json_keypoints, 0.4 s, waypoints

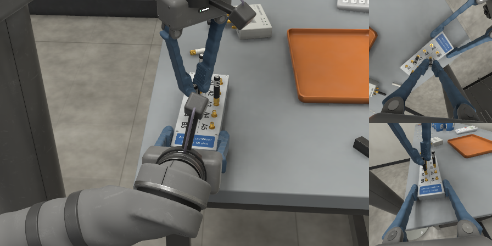R 404 -22 24, -28 86 -42, 95 31 0, 69. L 375 36 83, 0 0 -100, -52 -85 0, 8. Camera 694 -627 604, -35 69 -63, 90 45 -1
{"right": {"points": [437.5, -125.1, 74.5, 361.4, -35.6, 23.9, 445.9, -8.0, 23.7]}, "left": {"points": [375.1, 35.9, 203.0, 367.2, 24.1, 83.0, 382.0, 48.2, 83.0]}}

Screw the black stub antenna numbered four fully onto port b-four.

{"right": {"points": [437.6, -125.3, 74.5, 366.2, -34.2, 23.7, 441.3, -9.6, 23.7]}, "left": {"points": [375.1, 35.7, 203.1, 362.5, 21.1, 83.1, 386.6, 51.0, 83.0]}}
